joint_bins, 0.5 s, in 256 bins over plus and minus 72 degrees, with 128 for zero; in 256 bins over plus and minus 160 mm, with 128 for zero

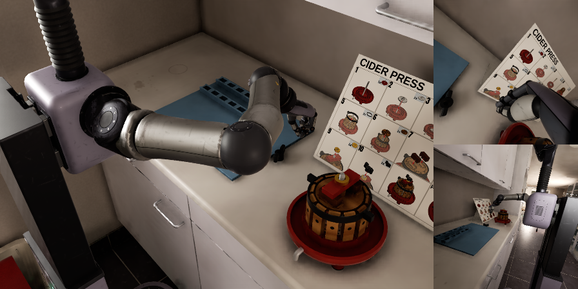R joints 129 72 47 122 -120 -68 78, 482 -261 140, 0 0 -100, 92 -38 0, 0, tips 13 37 104, 20 43 105, 5 41 105, -8 34 53. Torso joints 846. Base. Camera -231 -888 868, 46 63 -63, 78 -63 -7

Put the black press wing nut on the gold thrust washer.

116 105 129 125 127 114 174 73 127 113 130 129 140 129 129 141 129 128 128 129 128 128 128 128
